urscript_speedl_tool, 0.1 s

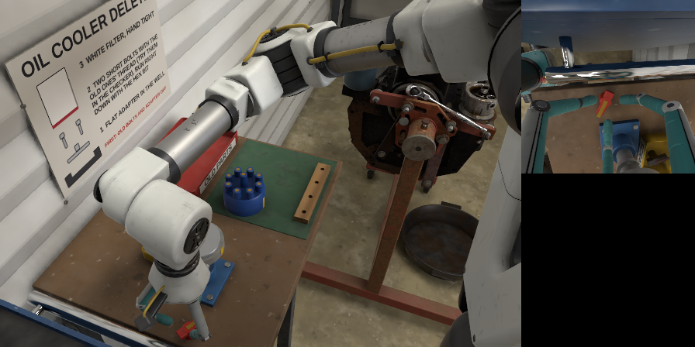R -127 679 371, -8 99 11, -58 -14 81, 42, tips 0 -27 199, 23 14 199, -24 13 199. Camera 1572, 0 68 73, 100 0 0

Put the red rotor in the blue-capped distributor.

speedl(in_tool([0.000, 0.000, 0.000, 0.00, 0.00, 0.00]), a=5)
rq_move(194)
set_thumb([0.000, 0.000, 0.000])
set_index([0.000, 0.000, 0.000])
set_middle([0.000, 0.000, 0.000])
